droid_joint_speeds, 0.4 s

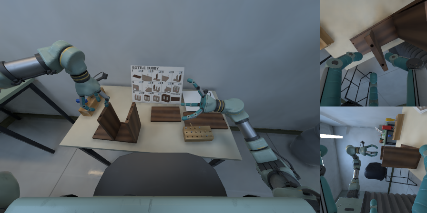R joints 22 38 -16 105 -77 68 -57, 472 -118 305, 18 98 3, -44 11 -89, 142, tips 0 -101 134, 88 50 134, -88 51 134. L joints 102 57 -98 108 -118 110 -79, 465 304 289, 0 0 -100, -7 -100 0, 56, tips 0 36 146, 31 -18 147, -31 -18 146. Torso joints 394. Base. Head 0 49. Camera 105 -6 686, 66 0 -76, 0 -100 0

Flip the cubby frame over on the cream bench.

[0.00, 0.00, 0.00, 0.00, 0.00, 0.00, 0.01, 0.00, 0.000, 0.000, 0.000, 0.000, 0.000, 0.000, 0.000, 0.000, 0.000, 0.00, 0.00, 0.00, 0.00, 0.00, 0.00, 0.00, 0.60, 0.000, 0.000, 0.000, 0.000, 0.000, 0.000, 0.000, 0.000, 0.000, 0.000, -0.027, 0.173, -0.077, 0.00, 0.00]
